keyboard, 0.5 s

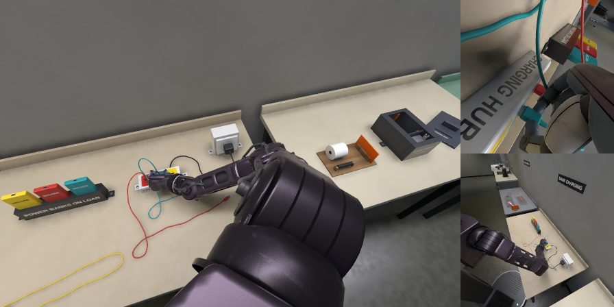R -262 668 419, -40 33 86, -89 9 -45, 4, tips 15 27 92, 15 48 93, 5 38 53, -8 36 46, -19 36 42. Base. Head -61 53. Camera 718, 0 80 60, 100 0 0

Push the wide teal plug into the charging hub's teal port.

> d2 f4 x4 thumb -1 0 -2 index 0 -1 1
